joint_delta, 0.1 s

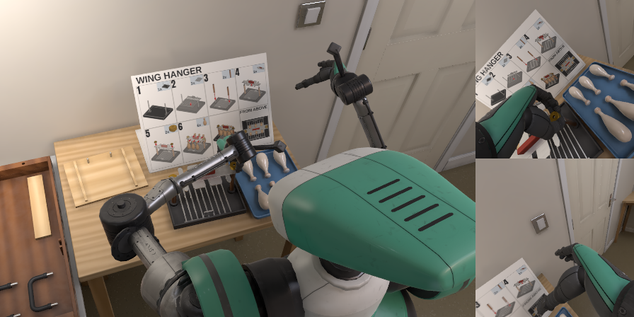R joints 36 28 -8 114 10 -87 89, 594 -273 340, 66 40 -64, 51 -86 0, 96, tips 15 -12 123, 21 106 124, 4 106 125, -13 107 122, -28 104 102. L joints 73 21 -84 93 40 -71 63, 519 -41 128, 0 0 -100, -97 24 0, 14, tips 20 -33 123, 23 -59 124, 6 -64 124, -10 -40 61, -21 -40 55. Torso joints 358. Base. Camera -261 341 1166, 59 -29 -76, -36 -93 8

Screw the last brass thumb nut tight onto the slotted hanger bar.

R500499498496498503500500i500500500r500500500 L518545492466680666151486t495491497i500502499m500504499r500500498l500499498 T501 B500500500
